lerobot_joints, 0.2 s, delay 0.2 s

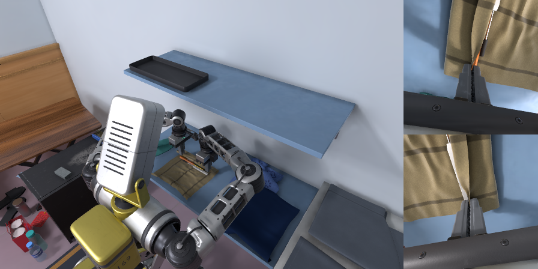R joints 104 9 -99 82 -76 85 -18, 450 19 42, 0 0 -100, 100 -1 0, 2. L joints 91 44 -82 99 92 -99 -35, 454 193 43, 0 0 -100, -100 1 0, 2. Torso joints 188. Base. Camera -152 -477 873, 59 51 -63, 64 -76 -3
{"right_j1.pos": 103.6, "right_j2.pos": 8.7, "right_j3.pos": -98.9, "right_j4.pos": 81.7, "right_j5.pos": -75.7, "right_j6.pos": 85.3, "right_j7.pos": -18.3, "right_grip.pos": 2, "left_j1.pos": 91.0, "left_j2.pos": 44.3, "left_j3.pos": -82.0, "left_j4.pos": 99.3, "left_j5.pos": 92.4, "left_j6.pos": -98.5, "left_j7.pos": -35.3, "left_grip.pos": 2, "t1.pos": 187.8, "forward.pos": 0.0, "left.pos": 0.0, "turn_left.pos": 0.0}

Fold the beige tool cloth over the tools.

{"right_j1.pos": 104.4, "right_j2.pos": 10.0, "right_j3.pos": -98.6, "right_j4.pos": 88.0, "right_j5.pos": -75.5, "right_j6.pos": 84.7, "right_j7.pos": -13.1, "right_grip.pos": 0, "left_j1.pos": 90.5, "left_j2.pos": 47.3, "left_j3.pos": -81.3, "left_j4.pos": 106.1, "left_j5.pos": 93.1, "left_j6.pos": -98.6, "left_j7.pos": -31.5, "left_grip.pos": 0, "t1.pos": 187.8, "forward.pos": -0.1, "left.pos": 0.0, "turn_left.pos": 0.0}
